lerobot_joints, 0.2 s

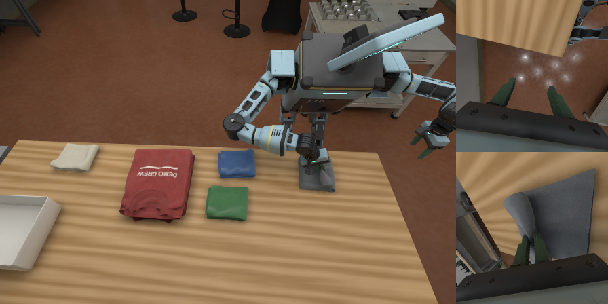R joints 100 41 -74 117 -93 66 -104, 448 -53 63, 1 56 -83, -9 -83 -55, 11. L joints 116 72 -67 125 99 -105 -37, 401 337 162, 1 -1 -100, -100 3 -1, 66. Torso joints 353. Base. Camera 1040 -453 981, -59 -3 -81, -3 100 -1
{"right_j1.pos": 100.0, "right_j2.pos": 41.4, "right_j3.pos": -73.8, "right_j4.pos": 117.3, "right_j5.pos": -92.8, "right_j6.pos": 66.5, "right_j7.pos": -103.6, "right_grip.pos": 10, "left_j1.pos": 115.6, "left_j2.pos": 72.1, "left_j3.pos": -67.2, "left_j4.pos": 125.3, "left_j5.pos": 99.0, "left_j6.pos": -104.8, "left_j7.pos": -37.4, "left_grip.pos": 60, "t1.pos": 352.6, "forward.pos": 0.0, "left.pos": 0.0, "turn_left.pos": 0.0}

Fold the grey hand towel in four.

{"right_j1.pos": 96.3, "right_j2.pos": 45.7, "right_j3.pos": -72.5, "right_j4.pos": 118.2, "right_j5.pos": -91.5, "right_j6.pos": 62.3, "right_j7.pos": -108.6, "right_grip.pos": 6, "left_j1.pos": 115.6, "left_j2.pos": 72.1, "left_j3.pos": -67.2, "left_j4.pos": 125.3, "left_j5.pos": 98.9, "left_j6.pos": -104.9, "left_j7.pos": -37.4, "left_grip.pos": 60, "t1.pos": 352.6, "forward.pos": 0.0, "left.pos": 0.2, "turn_left.pos": 0.0}
